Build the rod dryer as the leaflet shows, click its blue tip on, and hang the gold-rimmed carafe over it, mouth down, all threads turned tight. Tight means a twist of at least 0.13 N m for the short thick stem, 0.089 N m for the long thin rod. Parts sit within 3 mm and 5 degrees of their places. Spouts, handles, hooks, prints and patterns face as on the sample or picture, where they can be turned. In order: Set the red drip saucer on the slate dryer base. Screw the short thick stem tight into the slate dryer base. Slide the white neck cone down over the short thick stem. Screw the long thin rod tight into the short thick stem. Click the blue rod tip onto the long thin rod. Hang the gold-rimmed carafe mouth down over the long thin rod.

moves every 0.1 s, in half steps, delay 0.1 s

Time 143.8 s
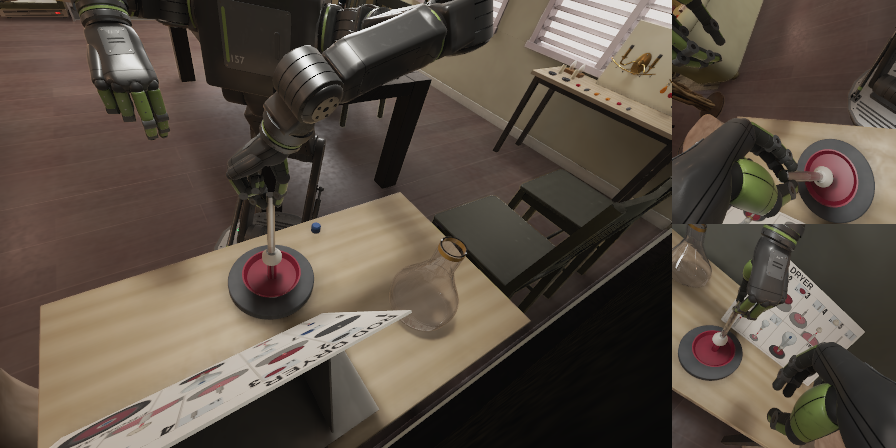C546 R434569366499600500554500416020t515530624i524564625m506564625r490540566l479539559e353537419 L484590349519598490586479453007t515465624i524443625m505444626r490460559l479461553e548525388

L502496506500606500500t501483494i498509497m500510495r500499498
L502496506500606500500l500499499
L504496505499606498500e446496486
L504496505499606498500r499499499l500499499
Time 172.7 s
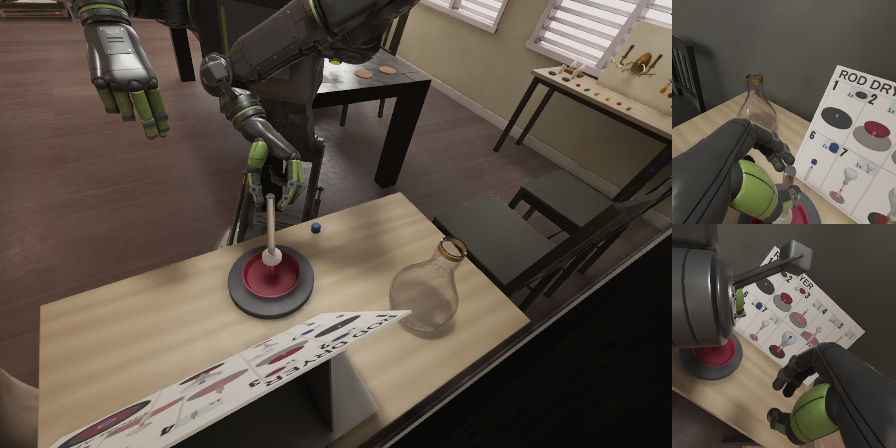C546 R434569366499600500554500416020t515530624i524564625m506564625r490540566l479539559e353537419 L484591350495577436400500507023t515472624i524434625m507434625r490460566l479461559e521514387

hold
Lt500496500i500505500m500505500
hold
Lt500496500i500505500m500505500
Lt500496500i500506500m500505500
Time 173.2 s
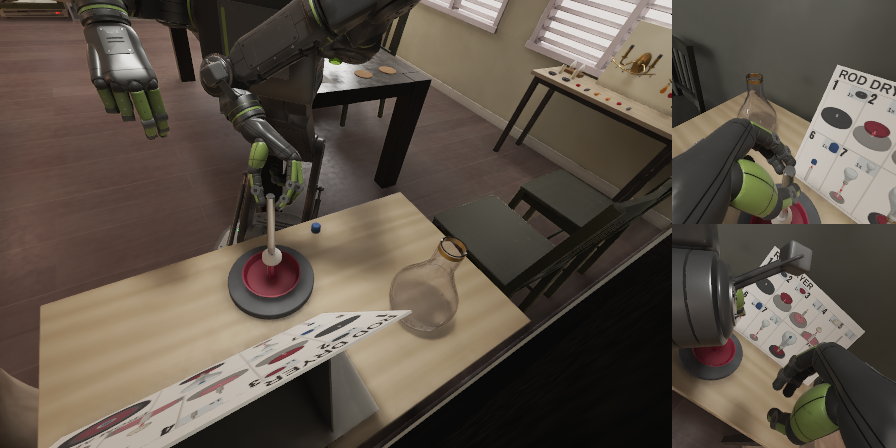C546 R434569366499600500554500416020t515530624i524564625m506564625r490540566l479539559e353537419 L484591350495577436400500507015t515469624i524439625m507439625r490460566l479461559e521514387

Li500505500m500505500
Lt500501500i500506500m500505500
Li500506500m499500500
Lt500492498i499504498m499504498
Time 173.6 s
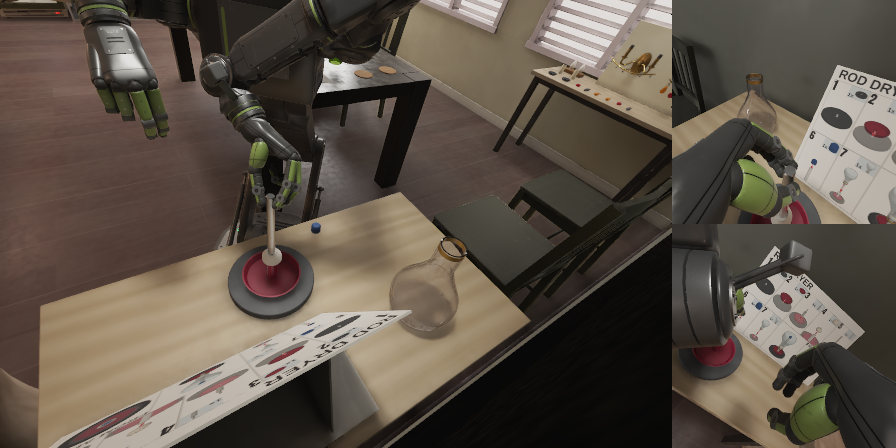C546 R434569367499600500554500416020t515530624i524564625m506564625r490540566l479539559e353537419 L484591350496577436400500507011t515469625i524444626m507442626r490460566l479461559e521514387

Lt502477492i498509496m499510495r500500498l500500498
Lt504467485i497513493m499515492r500500497
L502498504500502500500t503474489i497511495m499512494l501500497
L503498503498510501500t502475490r500500497
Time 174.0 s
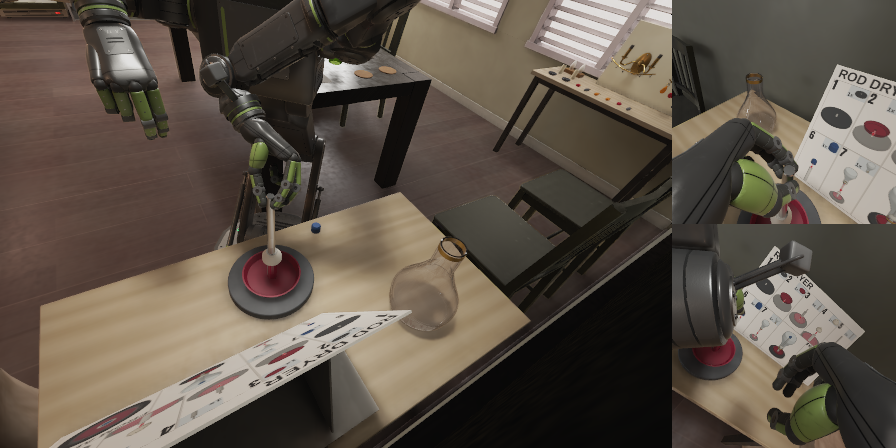C546 R434569366499600500554500416020t515530624i524564625m506564625r490540566l479539559e353537419 L483591350495577436400500508006t516465624i524446625m506443625r490460563l479461557e521514387

L506498504498520501500r500500497l501499498
L506498504500524500500t503472488i497513494m500514493l500500498
L506498504501522502500t503469486i497515494m500515493r500500497l500500498
L506498504501522502500t503466483i497516492m500516492l500500498
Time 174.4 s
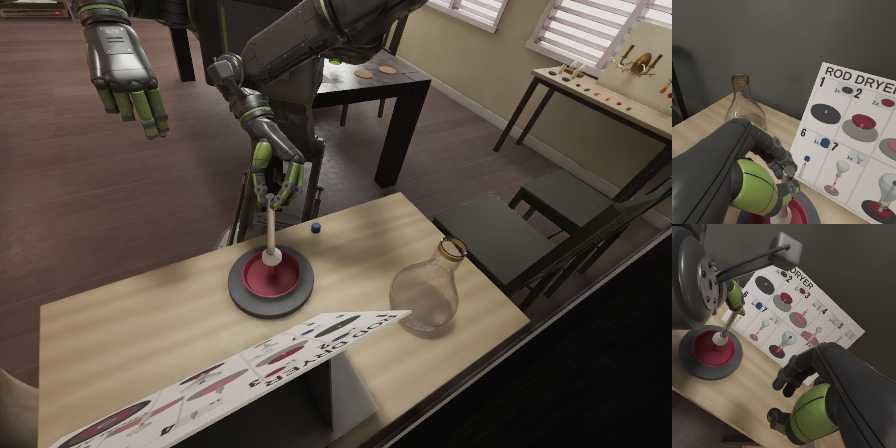C546 R434569366499600500554500416020t515530624i524564625m506564625r490540566l479539559e353537419 L484591350485577437403500523006t517466624i523445625m506444624r490460560l479460555e526512388

L506498504500524500500r500499497l500499498
L503498503500524500500t501465483m498515493l500499498
L503496503500524500500i497515493m496514493r500499498l500499498e537504506
L503496503500524500500e546514502
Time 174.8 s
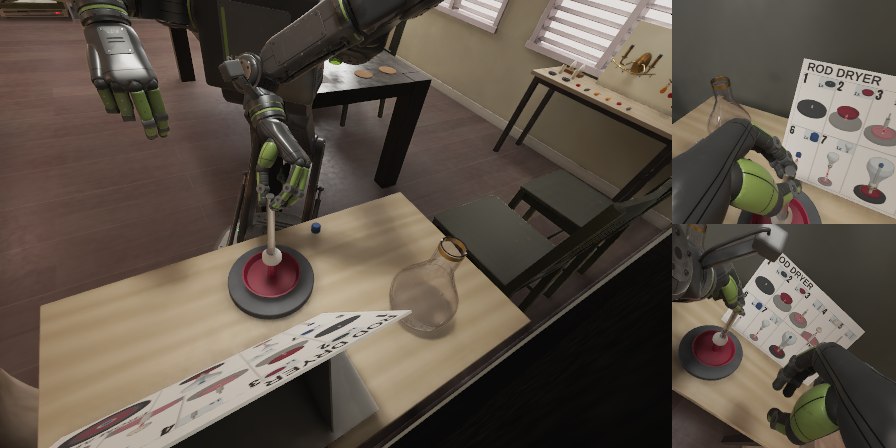C546 R434569366499600500554500416020t515530624i524564625m506564625r490540566l479539559e353537419 L484591350475577441408500540006t517466624i523446625m506445624r490459558l478459552e533512389

L503498503500522500500
L502498506501514502500r499499499l500499499
L502498506
hold
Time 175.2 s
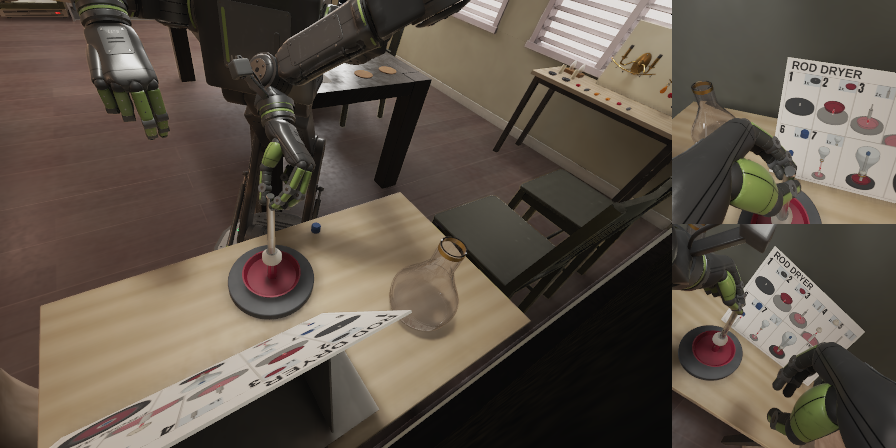C546 R434569366499600500554500416020t515530624i524564625m506564625r490540566l479539559e353537419 L484591350469577444413500549006t518466624i522445625m506445624r490458556l478458551e538513390

Lt499464482r500499499
L501498502500500500500
hold
hold
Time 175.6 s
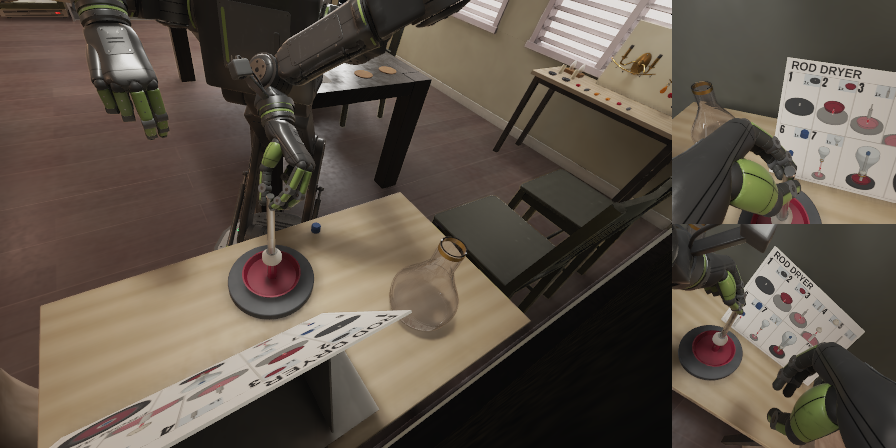C546 R434569367499600500554500416020t515530624i524564625m506564625r490540566l479539559e353537419 L484591350469577444412500548006t517466624i522445625m506445624r490457556l478458551e538513390

L502498504
L501498502500500500500
hold
Lt498464482
hold
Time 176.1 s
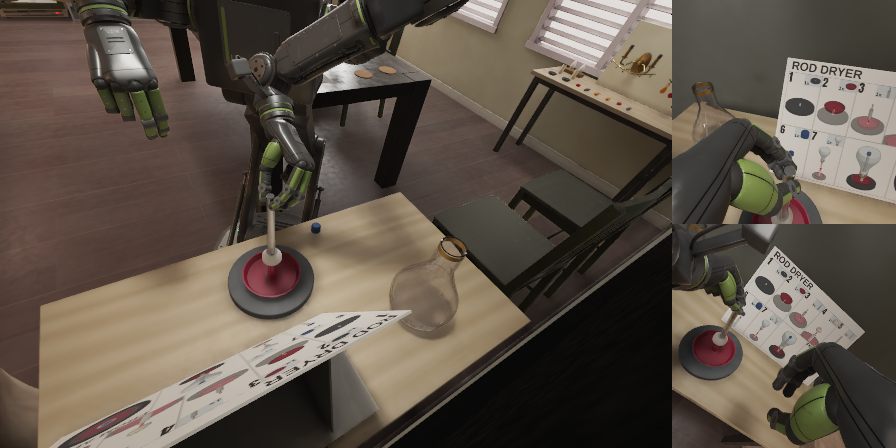C546 R434569366499600500554500416020t515530624i524564625m506564625r490540566l479539559e353537419 L484591350470577444412501548006t517466624i522445625m506445624r490457556l478458551e538513390

Lt499468485i498514494m499512494
Lt498485495i499506498m500506498
Lt500501500i500499500m501500500
Lt500503500i499497500m501497500
Lt500504500i500496500m500495500
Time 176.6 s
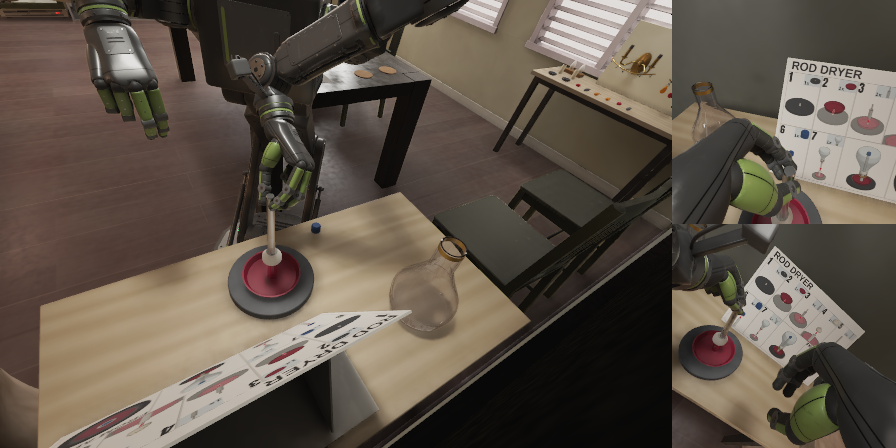C546 R434569366499600500554500416020t515530624i524564625m506564625r490540566l479539559e353537419 L484591350470577444412501548009t517468625i523444625m506445624r490457556l478458551e538513390

Lt499505500i500492500m500491501r500501502l500501501
Lt498503500i501493500r500502506l501502505
Lt498501500r500501504l500502504
Lr500502504l501502504
